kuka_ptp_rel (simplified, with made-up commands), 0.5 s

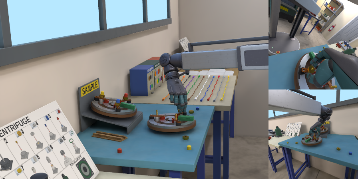R joints 27 84 252 22 -114 -142, 631 -241 925, 0 0 -100, -49 87 0, 29, tips 15 25 122, 24 70 123, 6 70 123, -8 32 78, -18 32 70. Torso joints 700. Base. Camera 368 1379 1369, 28 -94 -21, -96 -27 -4

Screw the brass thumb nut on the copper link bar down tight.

PTP_REL {A1 0.86, A2 -0.04, A3 -6.3, A4 2.67, A5 2.20, A6 5.27}
GRIP(5.0)
SET_thumb({thumb_x 0.2, thumb_y 0.8, thumb_z 0.2})
SET_index({index_x -0.3, index_y -5.3, index_z -0.3})
SET_middle({middle_x 0.0, middle_y -8.7, middle_z 0.0})
